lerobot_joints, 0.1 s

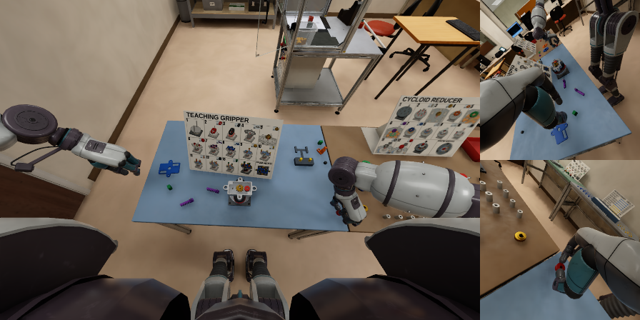R joints 38 74 -74 124 68 -99 -154, 242 -431 32, -1 -1 -100, -89 -46 1, 7, tips 24 37 133, 27 74 136, 9 55 82. L joints 34 98 -52 124 123 -52 -82, 350 397 225, 0 -1 -100, 0 100 -1, 9, tips 21 -37 153, 23 -79 155, 9 -54 93. Torso joints 565. Base. Head 0 60. Camera 99 0 748, 50 0 -87, 0 -100 0
{"right_j1.pos": 37.5, "right_j2.pos": 74.5, "right_j3.pos": -74.2, "right_j4.pos": 123.7, "right_j5.pos": 68.4, "right_j6.pos": -98.6, "right_j7.pos": -154.2, "right_grip.pos": 6, "right_thumb_x.pos": 24.1, "right_thumb_y.pos": 36.7, "right_thumb_z.pos": 133.4, "right_index_x.pos": 26.6, "right_index_y.pos": 74.2, "right_index_z.pos": 135.7, "right_middle_x.pos": 8.6, "right_middle_y.pos": 54.6, "right_middle_z.pos": 82.5, "left_j1.pos": 33.8, "left_j2.pos": 97.6, "left_j3.pos": -51.9, "left_j4.pos": 124.0, "left_j5.pos": 122.5, "left_j6.pos": -51.7, "left_j7.pos": -81.8, "left_grip.pos": 8, "left_thumb_x.pos": 21.4, "left_thumb_y.pos": -37.1, "left_thumb_z.pos": 153.0, "left_index_x.pos": 23.4, "left_index_y.pos": -79.3, "left_index_z.pos": 154.8, "left_middle_x.pos": 8.8, "left_middle_y.pos": -54.3, "left_middle_z.pos": 93.0, "t1.pos": 564.7, "forward.pos": 0.0, "left.pos": 0.0, "turn_left.pos": 0.0, "pan.pos": 0.0, "tilt.pos": 60.2}

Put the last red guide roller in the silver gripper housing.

{"right_j1.pos": 40.3, "right_j2.pos": 75.0, "right_j3.pos": -71.8, "right_j4.pos": 127.4, "right_j5.pos": 72.7, "right_j6.pos": -103.4, "right_j7.pos": -152.2, "right_grip.pos": 0, "right_thumb_x.pos": 24.5, "right_thumb_y.pos": 41.7, "right_thumb_z.pos": 131.9, "right_index_x.pos": 27.0, "right_index_y.pos": 69.5, "right_index_z.pos": 133.6, "right_middle_x.pos": 8.6, "right_middle_y.pos": 54.6, "right_middle_z.pos": 79.6, "left_j1.pos": 33.8, "left_j2.pos": 97.5, "left_j3.pos": -51.8, "left_j4.pos": 123.9, "left_j5.pos": 122.5, "left_j6.pos": -51.8, "left_j7.pos": -81.8, "left_grip.pos": 8, "left_thumb_x.pos": 21.6, "left_thumb_y.pos": -37.7, "left_thumb_z.pos": 153.0, "left_index_x.pos": 22.9, "left_index_y.pos": -78.6, "left_index_z.pos": 154.8, "left_middle_x.pos": 8.8, "left_middle_y.pos": -54.3, "left_middle_z.pos": 92.7, "t1.pos": 564.8, "forward.pos": 0.0, "left.pos": -0.1, "turn_left.pos": 0.0, "pan.pos": -0.1, "tilt.pos": 60.2}
